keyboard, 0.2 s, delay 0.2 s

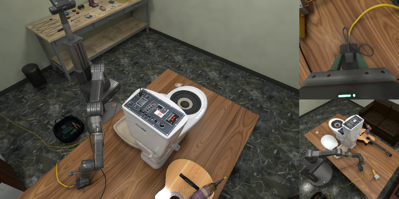R -460 1299 345, -37 92 -14, -37 0 93, 44. Camera 1351, 1 77 64, 100 -1 0

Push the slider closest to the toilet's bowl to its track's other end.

> r2
